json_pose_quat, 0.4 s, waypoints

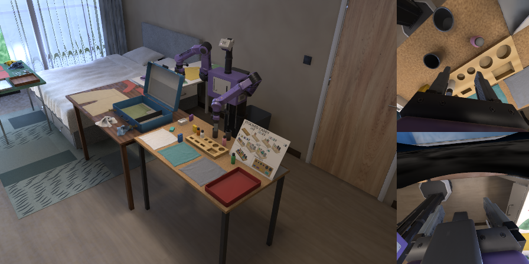R 179 -485 1111, 0 0 -100, 0 -100 0, 94. L 445 220 967, 1 0 -100, 78 63 1, 58. Base. Camera 2105 1611 2207, -62 -59 -51, -69 72 1
{"right": {"position": [0.179, -0.485, 1.111], "rotation": [0.000, -1.000, 0.000, 0.000], "gripper": 0.094}, "left": {"position": [0.445, 0.220, 0.967], "rotation": [0.004, 0.432, 0.902, 0.001], "gripper": 0.058}, "base": [0.000, 0.000, 0.000]}

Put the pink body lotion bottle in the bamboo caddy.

{"left": {"position": [0.427, 0.282, 0.959], "rotation": [0.002, 0.284, 0.959, 0.001], "gripper": 0.061}}
